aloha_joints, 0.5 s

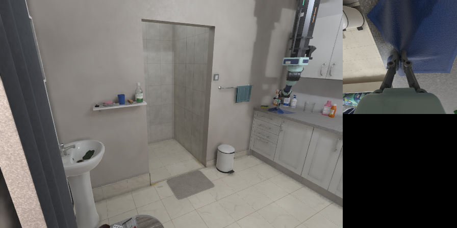R joints -39 40 51 3 -91 -44, 434 366 977, -2 6 -100, 99 -12 -3, 4. Torso joints 440. Base. Camera -1976 -1127 1630, 40 87 -30, 91 -42 0
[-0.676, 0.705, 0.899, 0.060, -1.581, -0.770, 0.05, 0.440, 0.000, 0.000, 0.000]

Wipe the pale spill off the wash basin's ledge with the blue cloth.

[-0.601, 0.669, 1.163, 0.232, -1.742, -0.486, 0.00, 0.440, 0.000, 0.000, 0.000]
